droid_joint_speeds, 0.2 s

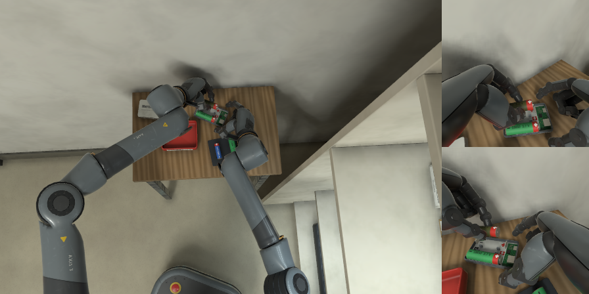R joints 60 5 -47 52 33 -45 75, 746 133 20, 3 62 -78, 99 -14 -7, 48, tips 17 3 124, 28 92 125, 6 44 73, -13 40 65. L joints 85 54 -96 71 96 -34 57, 765 195 60, -4 -44 -90, -97 -18 13, 3, tips 18 -32 123, 24 -58 124, 6 -45 64, -14 -43 56. Torso joints 575. Base. Camera 384 31 1176, 23 7 -97, 35 -94 2

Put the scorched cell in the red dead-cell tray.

[-0.13, 0.32, 0.10, 0.52, 0.08, -0.27, -0.05, 0.51, 0.000, 0.000, 0.000, 0.000, -0.006, 0.000, 0.000, 0.001, 0.006, 0.000, 0.000, 0.000, 0.05, 0.61, -0.21, 0.89, -0.47, 0.19, 0.51, 1.00, 0.000, 0.000, 0.000, -0.002, -0.007, 0.006, 0.000, 0.000, 0.000, 0.000, 0.000, 0.000, 0.006, 0.000, 0.000, 0.00]
